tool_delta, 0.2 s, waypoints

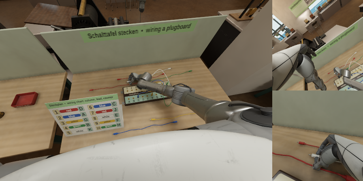R -69 807 581, -56 82 -12, -21 0 98, 1, tips 18 37 121, 19 60 123, 7 48 68, -11 47 60. L 14 137 440, 0 100 0, 18 0 -98, 73, tips 9 10 133, 16 -112 134, 6 -47 80, -11 -44 71. Base. Head -10 59. Camera 1610, 0 86 51, 100 0 0

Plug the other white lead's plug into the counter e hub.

R511499484500500500499t501512497i502489495m500500500r500500500 L500499500500500500501t500500500i500500501m500499500r500500500 B500500500
